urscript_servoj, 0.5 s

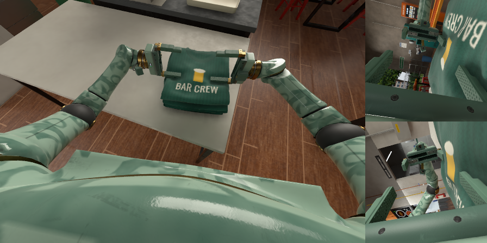R joints 56 33 -53 73 -59 73 -21, 552 -67 136, -1 100 -5, -1 -5 -100, 109. L joints 46 26 -30 73 147 -85 32, 554 83 136, 1 -100 -4, 0 4 -100, 109. Torso joints 275. Base. Head 8 66. Camera 150 8 487, 40 6 -91, 14 -99 0
servoj([0.9781, 0.5758, -0.9210, 1.2754, -1.0236, 1.2729, -0.3665]) # right
rq_move(1) # right
servoj([0.7999, 0.4485, -0.5219, 1.2828, 2.5679, -1.4811, 0.5547]) # left
rq_move(2) # left
set_torso([0.275])
set_base([0.000, 0.000, 0.0000])
set_head([0.1412, 1.1502])

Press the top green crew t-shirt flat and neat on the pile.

servoj([0.9741, 0.5620, -0.9265, 1.2414, -1.0264, 1.2877, -0.3954]) # right
rq_move(0) # right
servoj([0.7999, 0.4367, -0.5235, 1.2476, 2.5719, -1.4970, 0.5377]) # left
rq_move(0) # left
set_torso([0.274])
set_base([0.000, 0.000, 0.0002])
